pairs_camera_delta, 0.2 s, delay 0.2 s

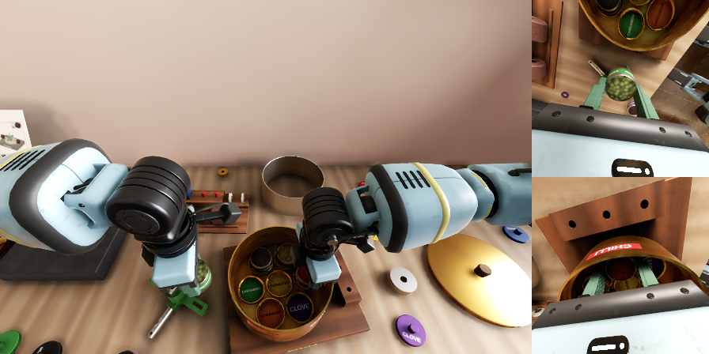R 95 212 499, 0 72 69, 19 68 -71, 48. L -129 172 402, 0 72 69, 20 68 -71, 48. Base. Head 0 44. Camera 555, 0 -72 -69

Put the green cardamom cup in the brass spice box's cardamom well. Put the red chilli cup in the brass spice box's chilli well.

R: position x=-1 y=+3 z=+3 rotation rx=+0.0 ry=+0.0 rz=+0.1 grip=+15 | L: position x=+0 y=+0 z=+0 grip=-9 | base forward=+0 left=+0 turn_left=+0.0 | head pan=+0.1 tilt=+0.0
